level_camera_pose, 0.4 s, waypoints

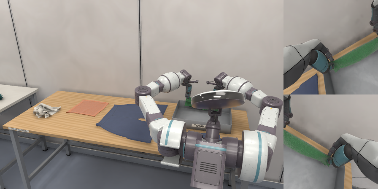R 603 864 1873, 0 100 -1, 29 1 96, 5, tips 22 47 152, 30 71 153, 6 74 154. L 380 862 1944, 1 100 0, -29 1 -96, 4, tips 23 -48 151, 30 -72 153, 6 -73 153. Base. Camera 1799, -1 40 92, 100 2 0
R651716718500600499529501596005t500500500i500500500m500500500 L595715736501600500471501404004t500500500i500500500m500500500 B500500500

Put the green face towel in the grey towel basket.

R646733702499600499529501596000t501509497i500496499m500497499 L590732720501600500471500404000t499495498i500505498m500501500
